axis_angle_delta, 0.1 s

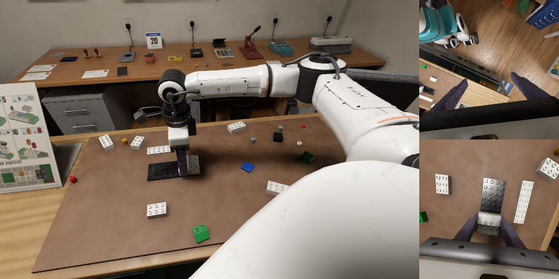R 478 -268 900, 1 0 -100, 83 -56 1, 62. L 332 376 1275, 0 0 -100, 0 100 0, 128. Base. Head -43 43. Camera 130 -56 1371, 54 -50 -68, -68 -73 0

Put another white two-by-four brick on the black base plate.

right position: 0.1 -0.2 -0.2; rotation: -0.48 0.86 -0.17 0.3; gripper: 5.2
left position: 0.0 0.0 0.0
base: 0.0 0.0 0.0
